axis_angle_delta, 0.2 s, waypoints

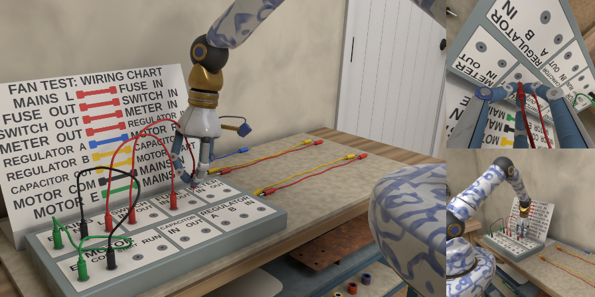R 560 194 106, -1 19 -98, -25 95 19, 7, tips 0 -13 146, 10 7 145, -8 5 144. Base. Camera -110 663 461, 73 -60 -34, -63 -77 0

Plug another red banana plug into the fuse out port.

position: -0.1 0.1 -1.0; rotation: 0.52 -0.74 -0.42 0.4; gripper: 0.0; thumb: 0.0 1.3 -0.7; index: -1.7 -1.1 -1.2; middle: 1.6 -0.7 -1.1
base: 0.0 0.0 0.0
